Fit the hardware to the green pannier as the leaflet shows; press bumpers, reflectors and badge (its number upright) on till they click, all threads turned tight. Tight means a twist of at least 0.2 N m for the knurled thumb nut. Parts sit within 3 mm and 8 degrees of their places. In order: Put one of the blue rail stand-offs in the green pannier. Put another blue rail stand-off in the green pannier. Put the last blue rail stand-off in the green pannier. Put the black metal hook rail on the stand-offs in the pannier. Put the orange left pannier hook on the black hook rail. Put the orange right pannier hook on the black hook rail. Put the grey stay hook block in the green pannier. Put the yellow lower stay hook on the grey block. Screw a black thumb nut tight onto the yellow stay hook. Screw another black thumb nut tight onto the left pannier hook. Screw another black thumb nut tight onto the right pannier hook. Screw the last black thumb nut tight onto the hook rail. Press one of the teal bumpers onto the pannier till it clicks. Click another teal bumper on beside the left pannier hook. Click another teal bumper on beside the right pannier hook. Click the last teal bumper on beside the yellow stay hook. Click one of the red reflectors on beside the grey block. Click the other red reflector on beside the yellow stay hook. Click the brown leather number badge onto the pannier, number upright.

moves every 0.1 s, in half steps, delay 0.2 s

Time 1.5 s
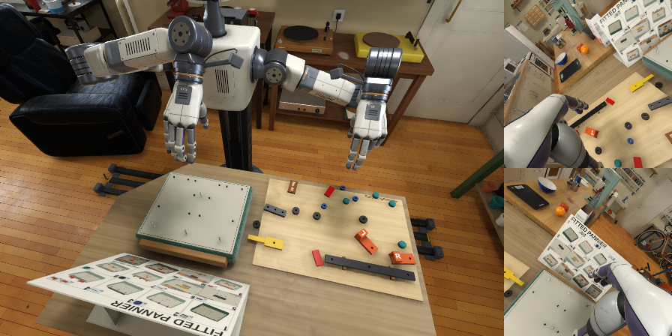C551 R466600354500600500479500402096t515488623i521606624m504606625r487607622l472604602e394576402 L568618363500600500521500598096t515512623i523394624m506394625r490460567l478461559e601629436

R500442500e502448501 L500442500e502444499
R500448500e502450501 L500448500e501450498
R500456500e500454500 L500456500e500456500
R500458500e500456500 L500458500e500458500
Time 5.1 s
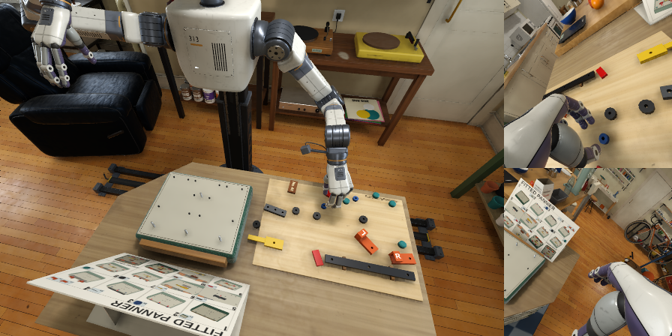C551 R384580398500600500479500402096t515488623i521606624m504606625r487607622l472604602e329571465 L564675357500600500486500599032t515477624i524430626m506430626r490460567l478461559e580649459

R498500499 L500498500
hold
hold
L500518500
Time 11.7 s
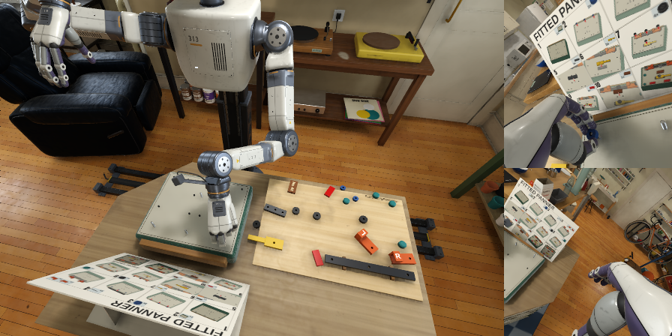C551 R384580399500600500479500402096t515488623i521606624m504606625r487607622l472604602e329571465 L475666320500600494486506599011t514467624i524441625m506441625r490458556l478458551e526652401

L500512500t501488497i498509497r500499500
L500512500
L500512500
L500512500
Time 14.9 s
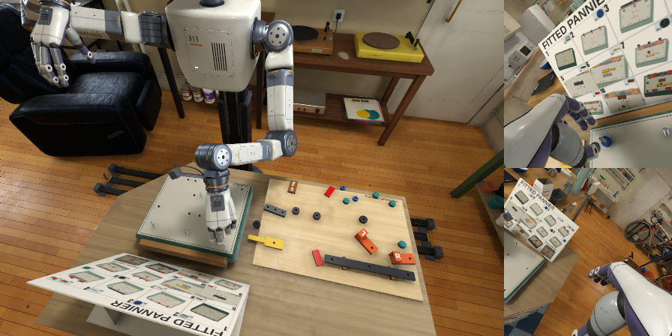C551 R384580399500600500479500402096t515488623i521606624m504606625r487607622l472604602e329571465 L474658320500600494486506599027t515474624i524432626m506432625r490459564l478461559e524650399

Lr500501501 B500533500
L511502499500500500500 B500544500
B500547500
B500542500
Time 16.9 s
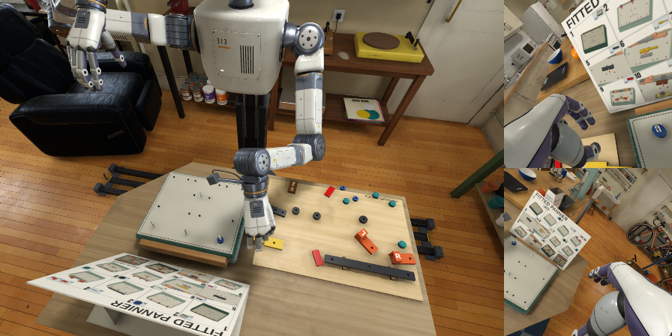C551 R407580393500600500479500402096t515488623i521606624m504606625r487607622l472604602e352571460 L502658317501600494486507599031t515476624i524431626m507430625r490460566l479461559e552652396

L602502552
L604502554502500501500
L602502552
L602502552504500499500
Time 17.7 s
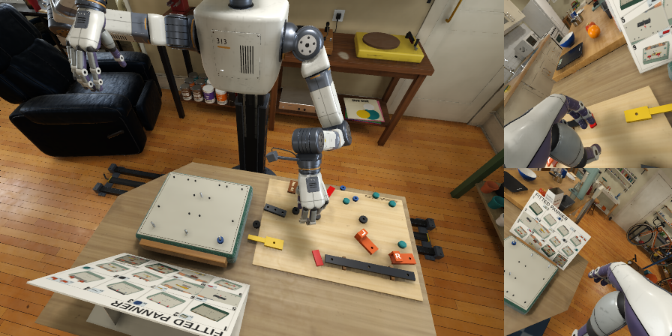C551 R407580393500600500479500402096t515488623i521606624m504606625r487607622l472604602e352571460 L542659337500600496486504599032t515477624i524430626m506429625r490460566l479461559e584655418

L602502553504500501500
L602502552
L604502552
L602504552502500499500
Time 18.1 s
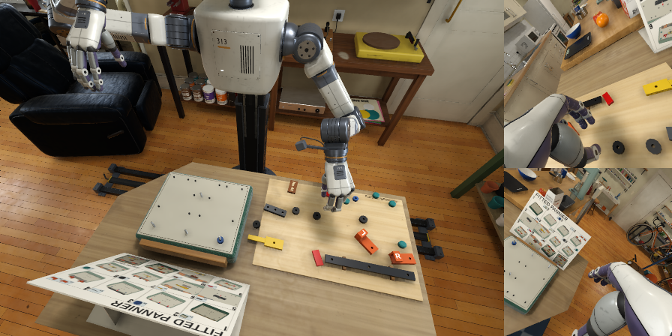C551 R407580394500600500479500402096t515488623i521606624m504606625r487607622l472604602e352571460 L562659348500600497486503599032t515477624i524430626m506429625r490460566l479461559e598651435

L602512552
L598524551
L591546547502498501500
L578562541
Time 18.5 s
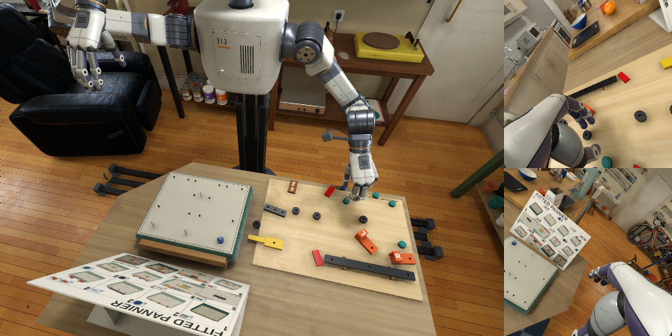C551 R407580393500600500479500402096t515488623i521606624m504606625r487607622l472604602e352571460 L582662358500600498487502599032t515477624i524430626m506429625r490460566l479461559e604648454

L558566530502500499500
L538558520502500499500
L518536509
L505516503
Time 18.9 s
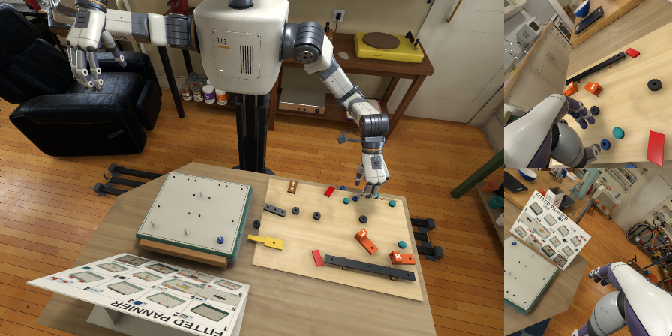C551 R407580394500600500479500402096t515488623i521606624m504606625r487607622l472604602e352571460 L595673365500600500486500599032t515477624i524430626m506429625r490460566l479461559e601648467

L500502500
hold
hold
L498518499
L498536499
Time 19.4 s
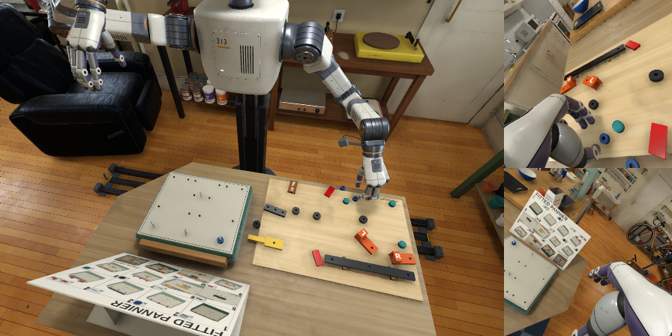C551 R407580394500600500479500402096t515488623i521606624m504606625r487607622l472604602e352571460 L595675365500600500486500599032t515477624i524430626m506429625r490460566l479461559e601648468

L498550501
L498552501t500499500i500501500
L498544501t501495499i499503499m500502499
L500530500t500495500i500505500m500504500
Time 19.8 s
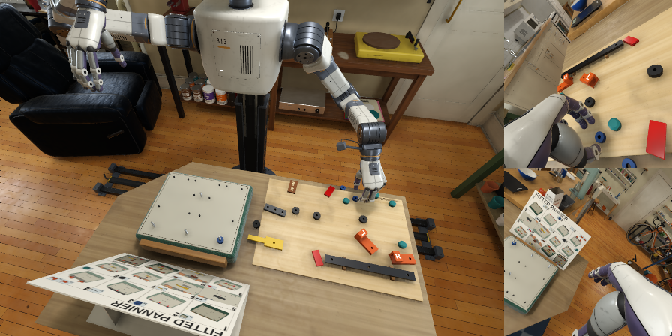C551 R407580393500600500479500402096t515488623i521606624m504606625r487607622l472604602e352571460 L595681365500600500486500599032t515477624i524430626m506429625r490460566l479461559e599650470

L501516498t500490500i500510500m500511500
Lt500494501i500504501m500508501
L502508501t500493498i499503499m500501499
L502510499500498500500t501485496i499506498m500504498r500500497l500500498
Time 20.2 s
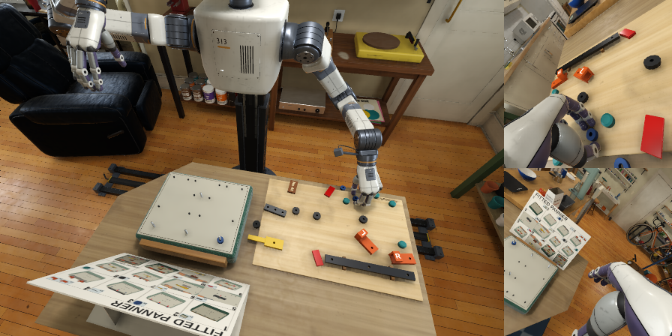C551 R407580394500600500479500402096t515488623i521606624m504606625r487607622l472604602e352571460 L595687365500600500486500599020t515472625i524438626m506437625r490460566l479461559e597651470

Lt502481494i499509497m500506497l500500497
L502502499500500500500r500500497
L502478501r500500497l501499498
L502452501t502486496l501499498
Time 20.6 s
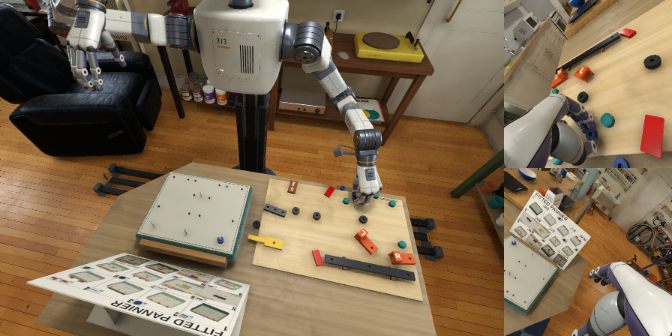C551 R407580394500600500479500402096t515488623i521606624m504606625r487607622l472604602e352571460 L595687365500600500485500599011t515467623i524441625m506439624r490460563l479461557e597651470

L500436500r500500497l501499498
L500444500l500500498
L500464500m500506498r500499497l500500498
hold
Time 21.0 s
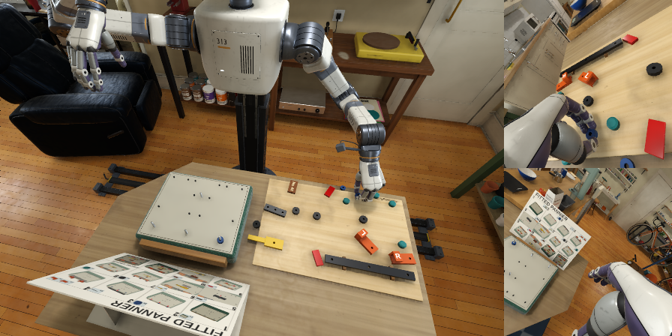C551 R407580393500600500479500402096t515488623i521606624m504606625r487607622l472604602e352571460 L595678365500600500486500599011t515466624i524441625m506439624r490460560l479460554e600649469

Lr500499498l500499498
hold
hold
L481480495r499499499l500499499
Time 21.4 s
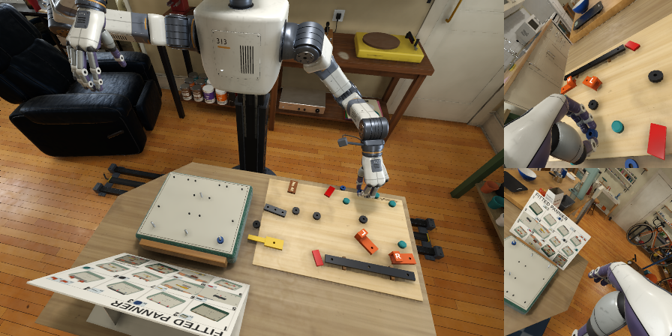C551 R407580393500600500479500402096t515488623i521606624m504606625r487607622l472604602e352571460 L595675365500600500486500599011t515466624i524441625m506439624r490459557l479459552e600649468

L457460489
L431442480
L413438475
L398444471
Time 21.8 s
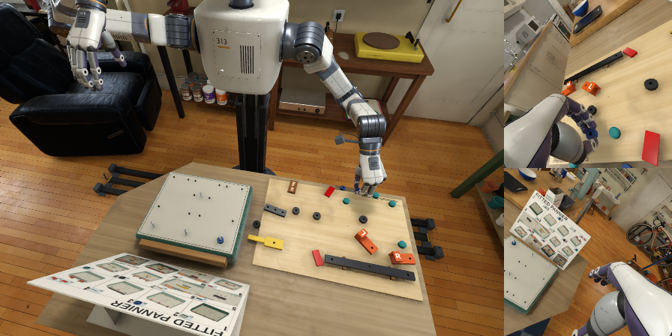C551 R407580394500600500479500402096t515488623i521606624m504606625r487607622l472604602e352571460 L588669363500600500486500599011t515466624i524441625m506439624r490458556l478458551e601649463

L390458471
L384474470498502499500
L384488470
L382496469
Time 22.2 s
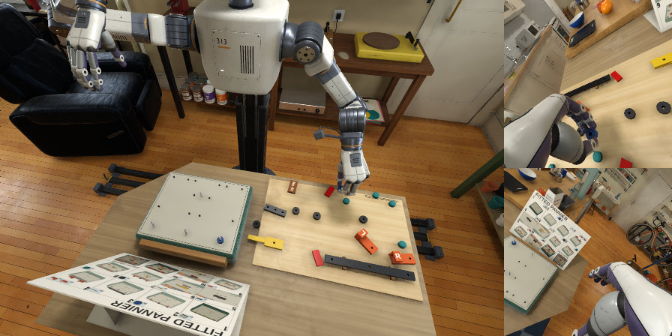C551 R407580393500600500479500402096t515488623i521606624m504606625r487607622l472604602e352571460 L567660358500600499486501599011t515466624i524441625m506439624r490458556l478458551e601651445

L382498469
L381500467
L378500468
L380500469
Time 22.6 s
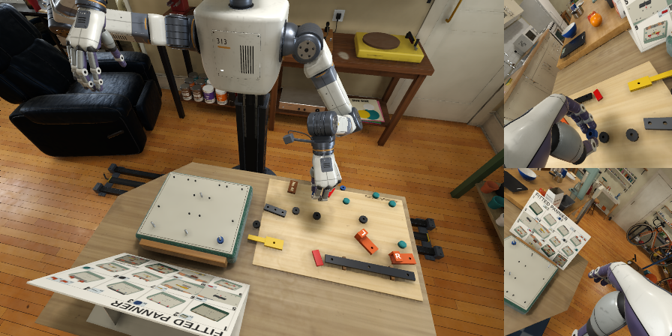C551 R407580393500600500479500402096t515488623i521606624m504606625r487607622l472604602e352571460 L544659351501600499486501599011t515466624i524441625m506439624r490458556l478458551e589655427

L382500469498500501500
L382500469
L380500469
L380500469
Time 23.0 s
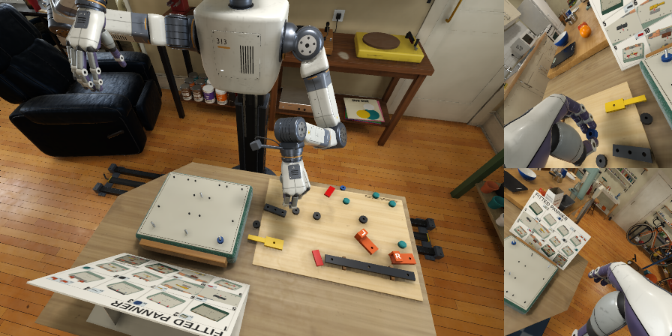C551 R407580393500600500479500402096t515488623i521606624m504606625r487607622l472604602e352571460 L520659345500600498486502599011t515466624i524441625m506439624r490458556l478458551e571659413

L380500469
L380500469e414478449
L382500469e425468445
L384500470498500499500e421466453
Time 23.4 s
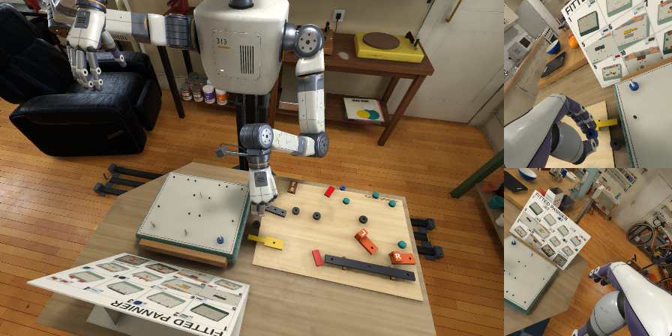C551 R407580393500600500479500402096t515488623i521606624m504606625r487607622l472604602e352571460 L496659339500600498486502599011t515466624i524441625m506439624r490458556l478458551e551657403

L384500470
L380500469
L382500469498502501500
L380502469e420446465
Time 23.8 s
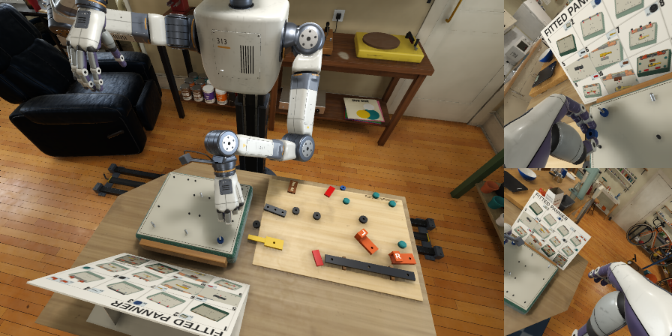C551 R407580393500600500479500402096t515488623i521606624m504606625r487607622l472604602e352571460 L473660333501600498486502599011t515466624i524441625m506439624r490458556l478458551e534650395

L388506471e435430454
L413518475e454438461
L440526484e469458477
L473522493e486482490
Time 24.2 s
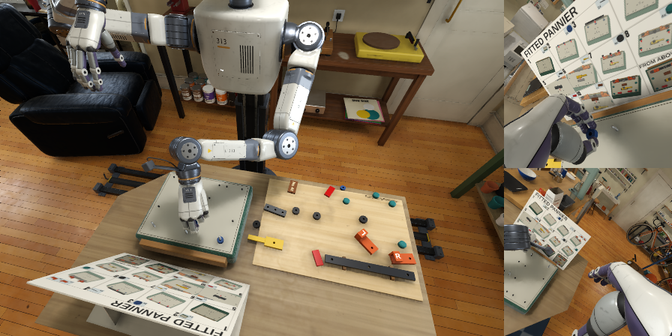C551 R407580393500600500479500402096t515488623i521606624m504606625r487607622l472604602e352571460 L451661327501600497487503599011t515466624i524441625m506439624r490458556l478458551e520638388

L490508497499500502500e497494497
hold
hold
hold
